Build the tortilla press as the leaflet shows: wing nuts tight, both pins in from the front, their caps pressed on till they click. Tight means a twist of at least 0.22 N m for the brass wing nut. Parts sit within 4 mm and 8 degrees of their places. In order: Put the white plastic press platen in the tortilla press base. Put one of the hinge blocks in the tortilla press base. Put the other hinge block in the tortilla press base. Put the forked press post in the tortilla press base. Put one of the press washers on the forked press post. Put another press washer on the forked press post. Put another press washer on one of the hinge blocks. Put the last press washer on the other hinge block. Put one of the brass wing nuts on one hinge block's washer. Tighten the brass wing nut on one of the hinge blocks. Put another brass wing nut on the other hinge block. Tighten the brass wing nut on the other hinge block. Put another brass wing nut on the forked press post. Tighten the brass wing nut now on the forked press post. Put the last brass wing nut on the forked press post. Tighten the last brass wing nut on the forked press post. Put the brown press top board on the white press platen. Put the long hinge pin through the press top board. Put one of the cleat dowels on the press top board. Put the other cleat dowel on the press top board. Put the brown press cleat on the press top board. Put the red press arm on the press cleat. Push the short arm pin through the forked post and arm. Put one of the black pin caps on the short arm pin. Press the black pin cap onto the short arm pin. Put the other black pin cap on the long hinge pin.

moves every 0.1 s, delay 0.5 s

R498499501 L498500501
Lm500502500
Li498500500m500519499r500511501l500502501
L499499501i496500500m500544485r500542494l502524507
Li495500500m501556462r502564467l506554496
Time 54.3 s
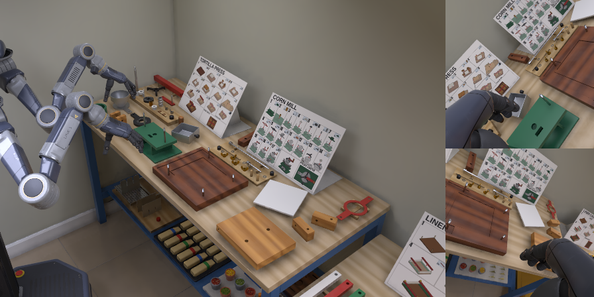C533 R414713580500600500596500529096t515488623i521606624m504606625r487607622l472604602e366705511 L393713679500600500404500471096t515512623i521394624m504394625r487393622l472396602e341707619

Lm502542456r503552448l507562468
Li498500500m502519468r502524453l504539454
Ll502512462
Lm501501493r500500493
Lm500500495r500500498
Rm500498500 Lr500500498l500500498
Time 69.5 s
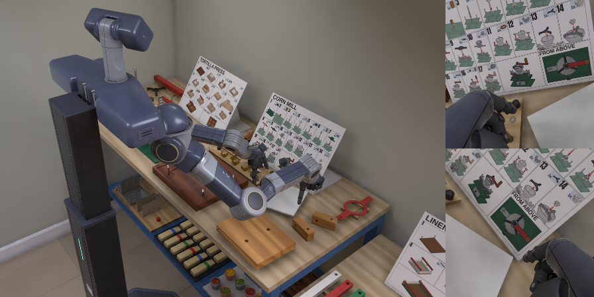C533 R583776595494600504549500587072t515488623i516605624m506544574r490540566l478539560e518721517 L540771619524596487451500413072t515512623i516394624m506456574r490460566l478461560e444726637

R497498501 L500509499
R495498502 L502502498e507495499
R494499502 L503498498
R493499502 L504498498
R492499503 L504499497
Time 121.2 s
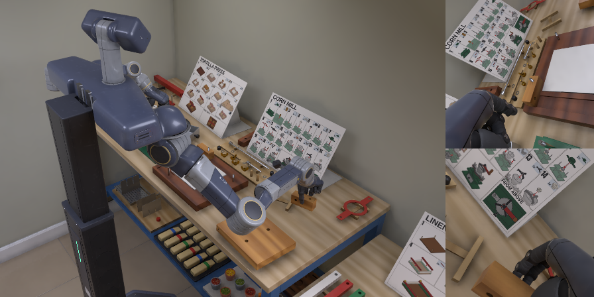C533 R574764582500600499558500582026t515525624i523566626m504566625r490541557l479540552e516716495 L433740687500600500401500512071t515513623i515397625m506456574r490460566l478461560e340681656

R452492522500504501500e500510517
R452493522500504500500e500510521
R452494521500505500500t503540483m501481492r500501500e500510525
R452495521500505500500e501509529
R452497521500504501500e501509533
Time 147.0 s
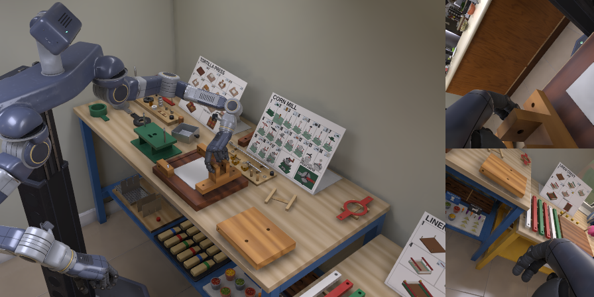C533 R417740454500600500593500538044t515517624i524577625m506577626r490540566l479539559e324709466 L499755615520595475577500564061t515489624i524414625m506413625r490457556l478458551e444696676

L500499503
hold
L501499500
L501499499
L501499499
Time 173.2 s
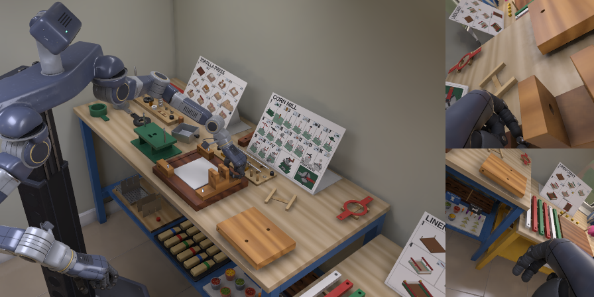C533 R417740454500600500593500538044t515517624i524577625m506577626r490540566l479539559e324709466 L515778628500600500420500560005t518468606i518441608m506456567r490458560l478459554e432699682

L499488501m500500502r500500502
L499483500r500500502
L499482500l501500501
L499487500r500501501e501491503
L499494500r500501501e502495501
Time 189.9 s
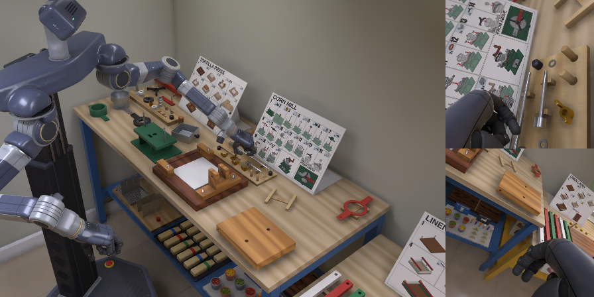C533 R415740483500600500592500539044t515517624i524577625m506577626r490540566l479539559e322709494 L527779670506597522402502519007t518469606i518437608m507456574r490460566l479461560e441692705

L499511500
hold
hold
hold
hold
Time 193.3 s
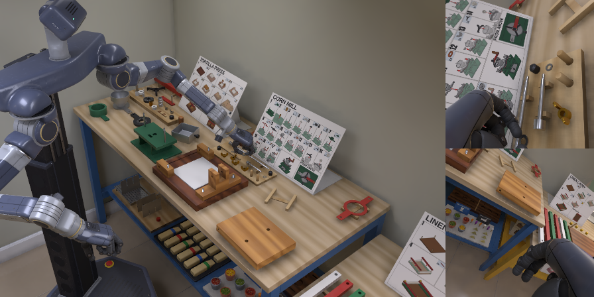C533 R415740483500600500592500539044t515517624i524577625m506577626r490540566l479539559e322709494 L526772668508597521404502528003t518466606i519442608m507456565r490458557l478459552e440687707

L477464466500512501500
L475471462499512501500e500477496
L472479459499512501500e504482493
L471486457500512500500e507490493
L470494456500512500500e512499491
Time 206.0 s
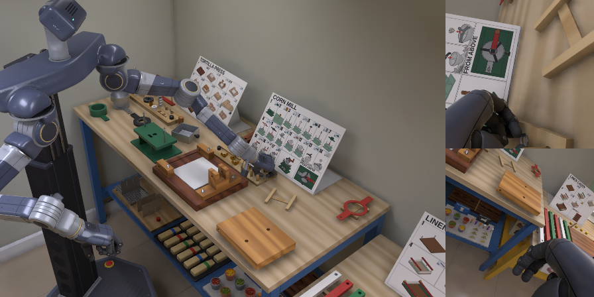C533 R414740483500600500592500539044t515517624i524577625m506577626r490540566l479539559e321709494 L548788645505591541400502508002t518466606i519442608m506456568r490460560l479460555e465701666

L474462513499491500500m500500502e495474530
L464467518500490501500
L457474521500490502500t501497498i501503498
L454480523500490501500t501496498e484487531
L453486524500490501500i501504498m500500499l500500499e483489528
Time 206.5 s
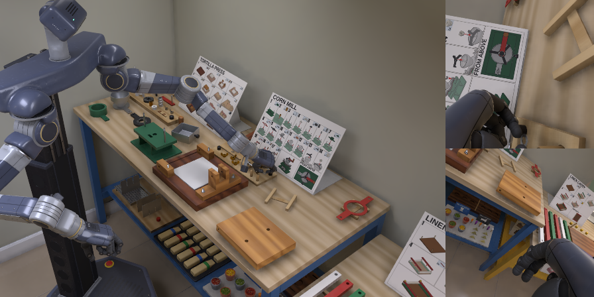C533 R415740483500600500592500539044t515517624i524577625m506577626r490540566l479539559e321709494 L546780645504591541400502505002t517466607i519442608m506456566r490458559l479459554e465694674

L452490524500490501500m500500498r500500499e481491527
L451494524500490502500e480496524
L451496524500489502500m500500498r499500498l500500499e478497524
L450500524500489501500e478499521
L451503524500490501500e477501519
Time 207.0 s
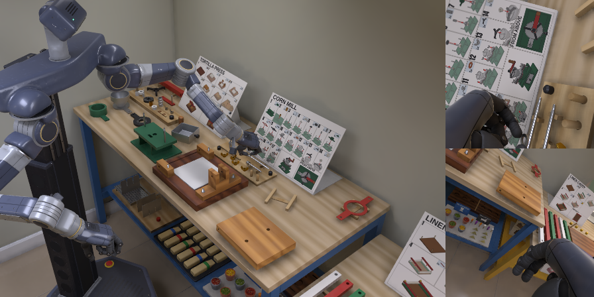C533 R414739483500600500592500539044t515517624i524577625m506577626r490540566l479539559e321708494 L525765656497592540401502487002t518466607i519442608m506456568r490458560l479459554e457685692

L457506521500491501500e478503517
L466509516500493501500e483506511
L479508510500495501500i500504498e490505506
L491504505
Lt501497499i500503499m500500501r500500501l501500501
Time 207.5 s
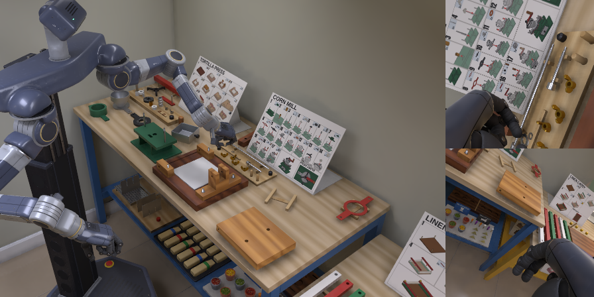C533 R415740483500600500592500539044t515517624i524577625m506577626r490540566l479539559e322709494 L501763667489592538404501471002t518466607i519442608m506456565r490458558l478459553e447683703

Lm500500502r500500502
hold
L499502501t500497499m500500502l500501501
L498505502
L498508502
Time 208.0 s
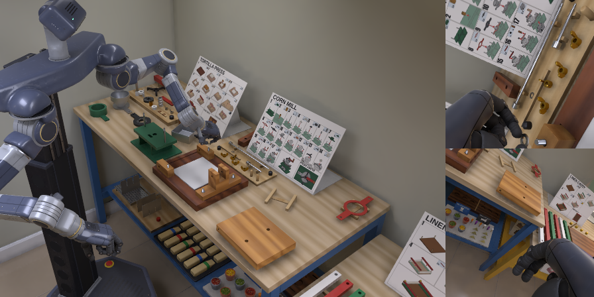C533 R415740483500600500592500539044t515517624i524577625m506577626r490540566l479539559e322709494 L486766675484592537408500460002t518466607i518442608m507456565r489458558l478459553e438685709

L499508502
L499507501
L499505500
L499504500
L499503501
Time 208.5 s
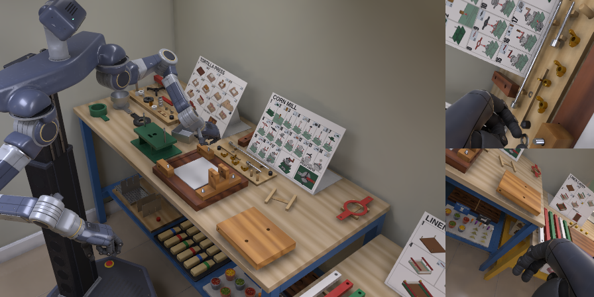C533 R415740483500600500592500539044t515517624i524577625m506577626r490540566l479539559e322709494 L486768675484592537408500460002t518466607i518442608m507456567r490458560l478460554e438686709

L499502502
L499502502
L499502501
L500503500
L500505500
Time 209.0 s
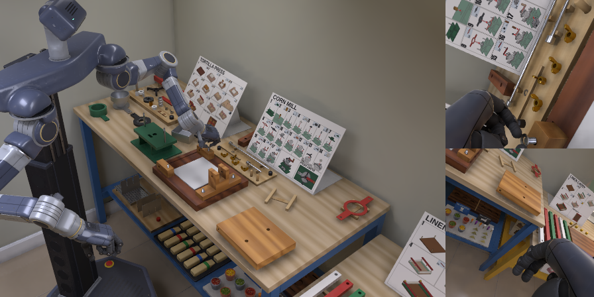C533 R415740483500600500592500539044t515517624i524577625m506577626r490540566l479539559e322709494 L486771675484592537408500460002t518466607i518442608m507456567r490458560l478460554e438688709

L499506500
L499505500
hold
L499500501
hold
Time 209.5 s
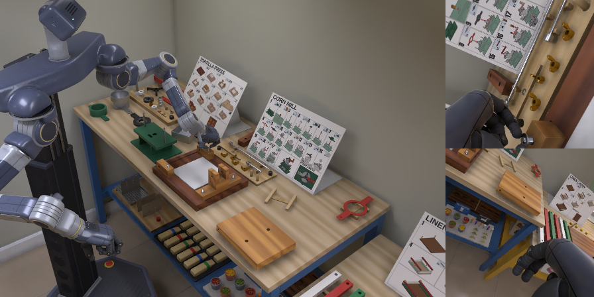C533 R415740483500600500592500539044t515517624i524577625m506577626r490540566l479539559e322709494 L486773675484592537408500460002t518466607i518442608m507456567r490458560l478460554e438689708

hold
Lt500499499i500501499
Lt500499500i500501500
Lt500502500i500498500
Lt500503500i500497500
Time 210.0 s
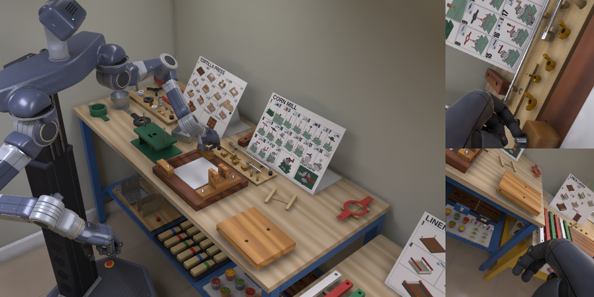C533 R415740483500600500592500539044t515517624i524577625m506577626r490540566l479539559e322709494 L486774675484592537408500460002t518466607i518442608m507456567r490458560l478460554e438690708

Lt500505501i499495500
Lt500503500
hold
Li500499500
L499495500
L499487500e502492500
L499483501i500499500m500500503r500500502l500500502e501488502
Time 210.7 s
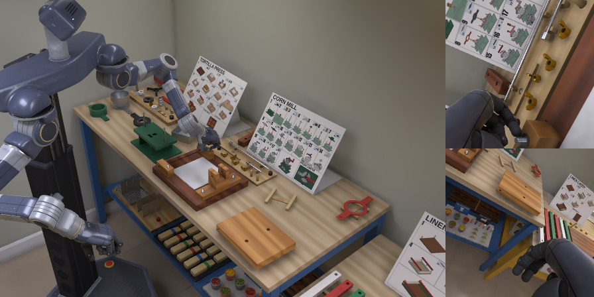C533 R415740483500600500592500539044t515517624i524577625m506577626r490540566l479539559e322709494 L486775675484592537408500460007t518470607i518439608m507456567r490458560l478460554e438690708

L499483500m500501505r500501504l500500503
L499488500m500500505r500501505
L500494500m500500504r500502503l501500502
Lr500500502l501500502
Lr500500502
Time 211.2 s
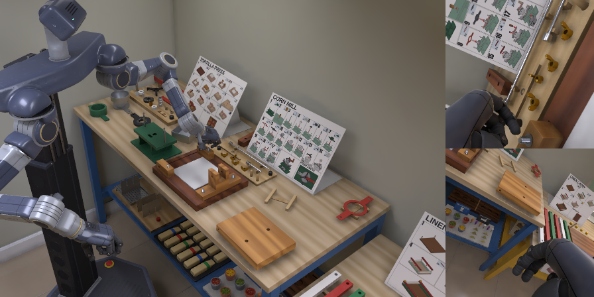C533 R415740483500600500592500539044t515517624i524577625m506577626r490540566l479539559e322709494 L486771675484592537408500460009t518470607i518437608m507456568r490458560l478460554e438687709

hold
Rt500499500i500501501m500499499
Rt500493501i498509502m500490495 Ll500501501
Rt500483501i495519501m499477480
Rt500475499i494524498m500470462
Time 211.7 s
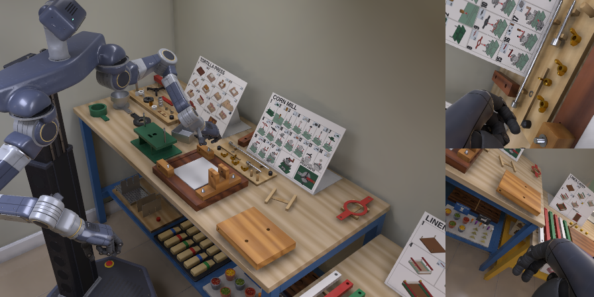C533 R415740483500600500592500539044t515517624i524577625m506577626r490540566l479539559e322709494 L486767675484592537408500460009t518470607i518436608m507456574r490460566l478460559e438685709

Rt501477498i494520497m501478458 Ll501500500
Ri496511497m501490474
Rm501497489
Rm500499494
Rm500500495
hold
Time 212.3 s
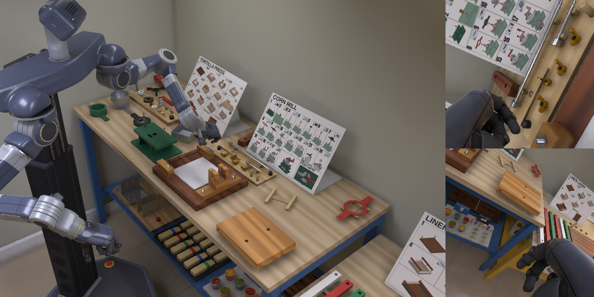C533 R415740483500600500592500539061t515498625i519598626m505548597r490540566l479539559e322709494 L486767675484592537408500460009t518470607i518436608m507456574r490460566l478461560e438685709

hold
Le496507501
Le487521503
Le479534503
Le475540500
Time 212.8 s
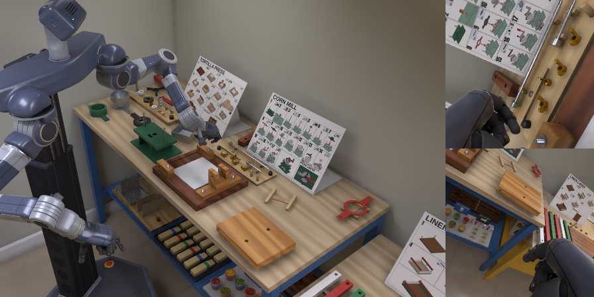C533 R415740483500600500592500539072t516488623i516606624m506543575r490540566l479539559e322709494 L486767675484592537408500460009t518470607i518436608m507456574r490460566l479461560e438685709

Le475540497
Le476538493
Le477538489
Le477537486
Le478536483
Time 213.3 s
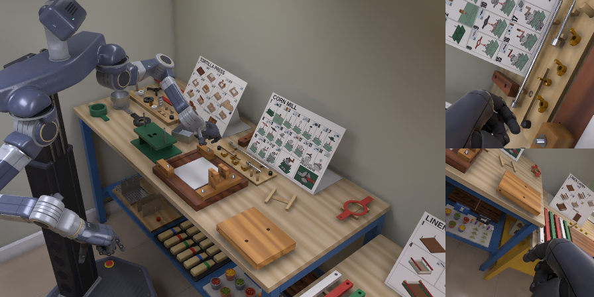C533 R415740483500600500592500539072t516488623i515606624m506543574r490540566l479539559e322709494 L486767675484592537408500460009t518470607i518436608m507456574r490460566l479461560e430698710

Le479534480
Le480533476
Le481531473
Le482529471
Le483527468
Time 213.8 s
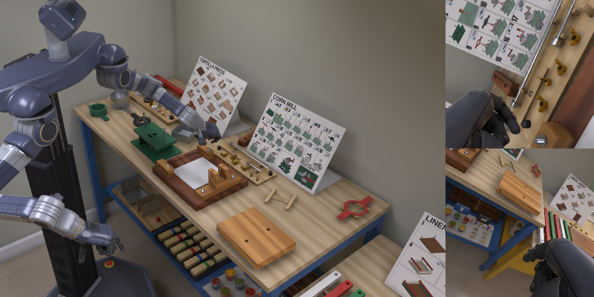C533 R415740483500600500592500539072t516488623i515606624m506543574r490540566l479539559e322709494 L486767675484592537408500460009t518470607i518436608m507456574r490460566l479461560e417718704

Le485525466
Le486522465
Le488520463
Le490517462
Le492514463
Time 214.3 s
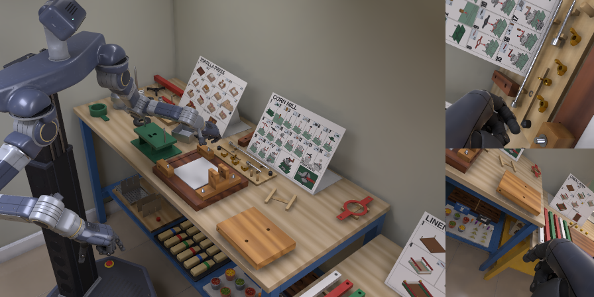C533 R415740483500600500592500539072t516488623i515606624m506543574r490540566l479539559e322708494 L486767675484592537408500460009t518470607i518436608m507456574r490460566l479461560e406735689

Le494511466
L499500501e495508470
R502499501t499509502i499490502 L499499501500501500500e496505475
R514499504499499499500t499516501i499482498 L499496500499505499500e495503481
R528500507498497499500t500515499i500483496 L499493499498509499500e493502486
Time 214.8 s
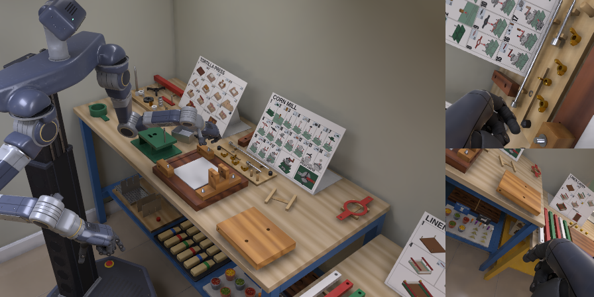C533 R415740483500600500592500539072t516488623i515606624m506543574r490540566l479539559e322709494 L486767675484592536408500460009t518470607i518436608m507456574r490460566l479461560e400745669

R541501509497496499500t500511496i500487489 L498489499497513499500e492502486
R549502510496495498500t500509490i501488485 L498487498496516499500e493501486
R552504511496495497500t500511484i501489488 L498486498495517499500e495501489
R551507511496495497500t501510486i502490493 L498486498495517499500e498500493
R550511511496495497500t501511491i501491498 L497486498496517499500
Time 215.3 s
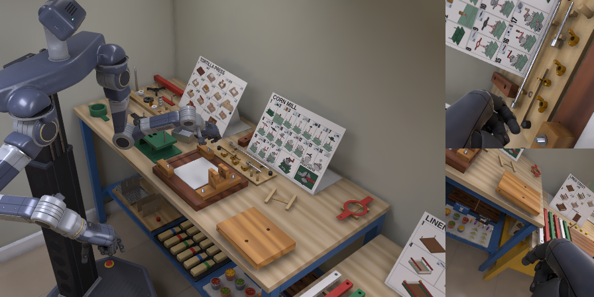C533 R419740483501600499592499540053t515499625i515591624m506543574r490540566l479539559e326708491 L486766675486592536406500465009t518470607i518436608m507456574r490460566l479461560e397748657

R550515511496495497500t501510497i501488500 L498486497496517500500
R548519511497495497500t501512499i500495500 L498486497495517501500
R546523510497495496500i501495500e541504503 L498486497495517501500e508499515
R544528509496494496500t501506500e538505506 L498487496495517500500
R541533508496494496500t500501500i500499500e538508510 L498487495495517501500
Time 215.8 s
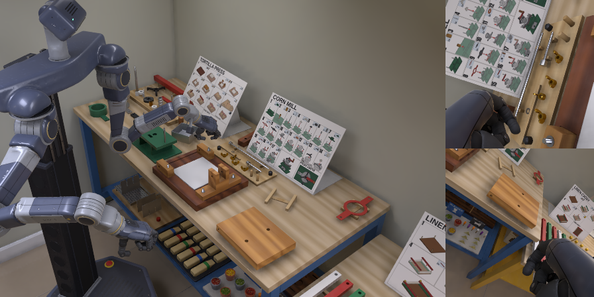C533 R446743488504600493588500548027t516516608i517573608m506543574r490540566l479539559e350707483 L486759673498595532400499494009t518470607i518436608m507456574r490460566l479461560e395748652

R537536508496495496500t500497499i500497499m500500499r500500499l500500499e535510514 L498487496495517502500
R533537507496496497500t500499500i500499500m500501500r500500501l500500501e533510516 L498487496496517502500
R526532506497496497500r500500501l500500501e527509515 L498488494496517502500
R517525504498497497500t500503499i500497499m500500498r500500498l500501499 L498488493495517502500
R508513501t500501500i500499500m500500501r500499500l500501500 L497488493495517502500
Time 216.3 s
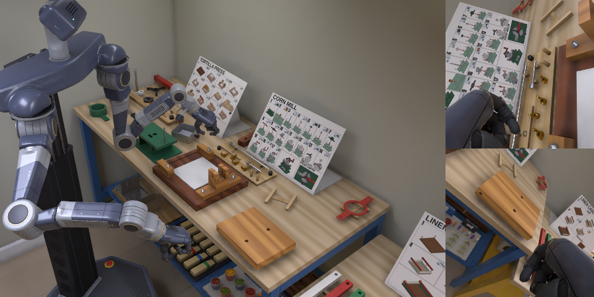C533 R472756493510599488582499557009t517530606i518564608m506543574r490540566l479539559e372709485 L486752670506597523404500527009t518470607i518436608m507456574r490460566l479461560e399748660

Rt500503499i500497499m500500499r500500499l500500499 L497488491496517503500
Rt500501501i500501501m500500502r500500501l500499501 L498490490496517503500e512488524
Rm500500501 L498492489496517503500
L498494489497517503500
L498495488497517504500
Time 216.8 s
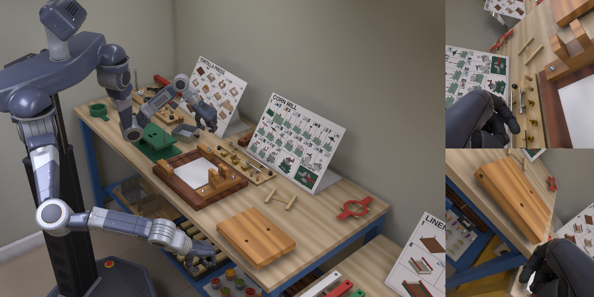C533 R487772495515597484578498563008t517530606i518562607m506544573r490540565l479539559e385713492 L485745666508599513417499556009t518470607i518436608m507456574r490460566l479461560e405744673

L498496487497517504500
L498497487498516503500
L498498490498513503500e510491510
L498499493498509502500e507491510
L499500497499505501500
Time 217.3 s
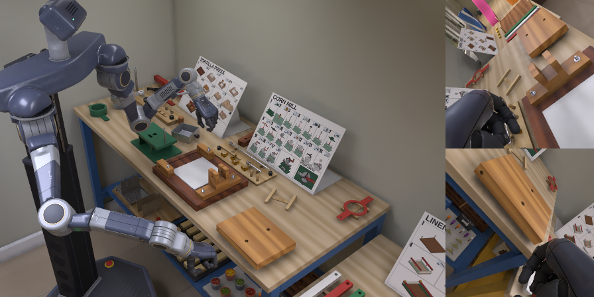C533 R487772496516597484578498563007t517531607i518562608m506543574r490540566l478539560e384713492 L484741660505600505440499580009t518470607i518436608m507456574r490460566l479461560e412738683

L499500499
hold
hold
hold
hold
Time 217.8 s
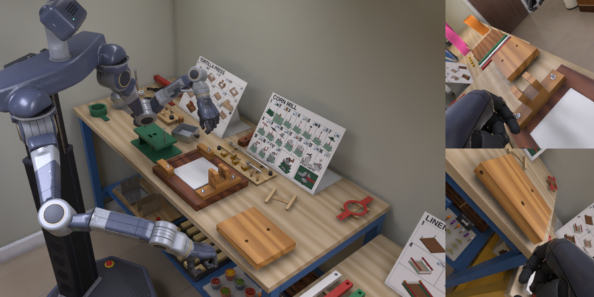C533 R487772495516597484578498563007t517531607i518562608m506543574r490540566l478539560e384713492 L484740654500600500461500592009t518470607i518436608m507456574r490460566l479461560e417734687

R499499500
R499498500
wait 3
B500500501
B501498506
B502496513
B503494520
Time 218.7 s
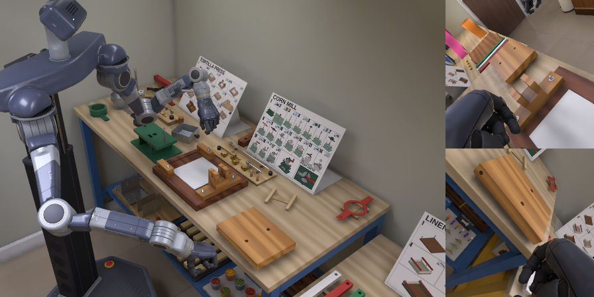C533 R487772495516597484578498563007t517531607i518562608m506543574r490540566l478539560e384713492 L484740654500600500462500592009t518470607i518436608m507456574r490460566l479461560e417734687

B504493526
B505491533
B506489539
B506487545
B507486551
B508484556
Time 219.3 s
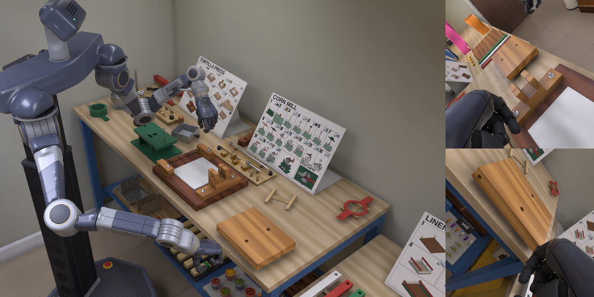C533 R494772500517597485574498567007t517531607i518562608m506543574r490540566l478539560e391713491 L481740659500600500456500590009t518470607i518436608m507456574r490460566l479461560e412734688

B510483561
R500500500 B510482566
R500500500 B511481570
B511480573
B512479576
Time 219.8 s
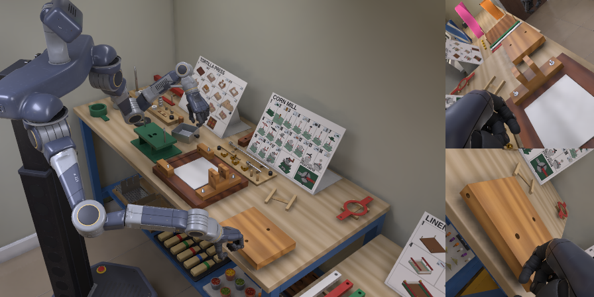C533 R511772518519597488561498579007t517531607i518562608m506543574r490540566l478539560e412713490 L471740672500600500441500581009t518470607i518436608m507456574r490460566l479461560e398734688

B512478579
B513477581
B513477583
B513477584
B513477584
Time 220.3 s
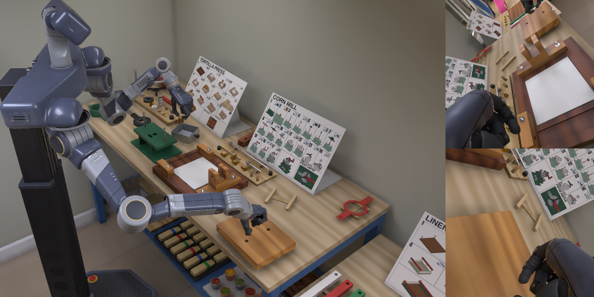C533 R532772550522597493537498593007t517531607i518562608m506543574r490540566l478539560e444713497 L452740687500600500422500562009t518470607i518436608m507456574r490460566l479461560e377734683

B513477583
B513478583
B513478582
B513478580
B512478577
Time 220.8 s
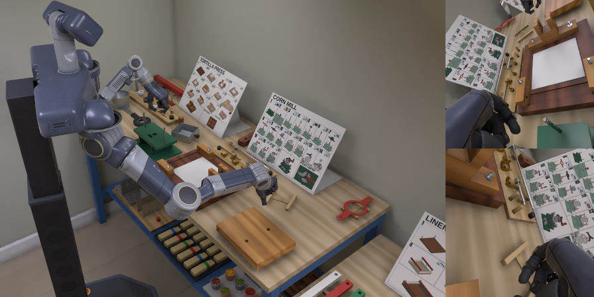C533 R544772593523597501507498600007t517531607i518562608m506543574r490540566l478539560e477713515 L425740698500600500406500534009t518470607i518436608m507456574r490460566l479461560e355734671

B511480574
B511481571
B511481568
B510482563
B509484558
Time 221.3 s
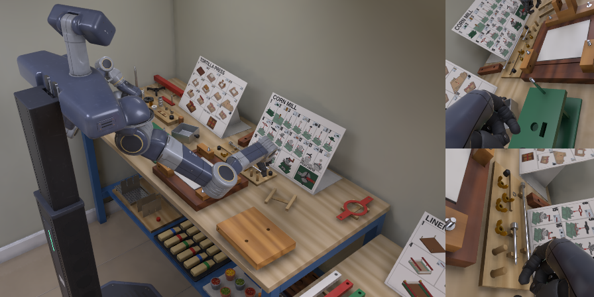C533 R542772636522597507476498597007t517531607i518562608m506543574r490540566l478539560e502713541 L397740700500600500400500504009t518470607i518436608m507456574r490460566l479461560e338734653

B508486553
B507487547
B506488541
B505490536
B504492529
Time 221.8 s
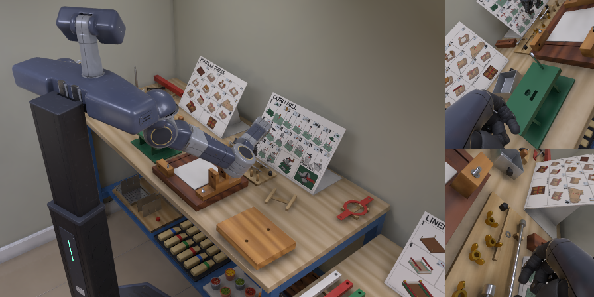C533 R531772669519597513452498588007t517531607i518562608m506543574r490540566l478539560e516713568 L374740695500600500402500479009t518470607i518436608m507456574r490460566l479461560e329734635

B503494522
B502495516
B501497509
hold
hold
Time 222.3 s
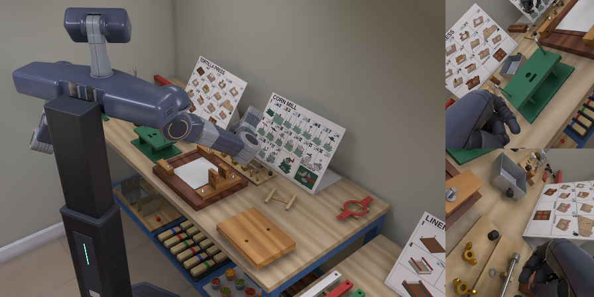C533 R520772688517597515440498580007t517531607i518562608m506543574r490540566l478539560e521713585 L361740690500600500406500465009t518470607i518436608m507456574r490460566l479461560e326734624

hold
hold
R498509499500502500500
R497520499500504500500
R495529500500505500500
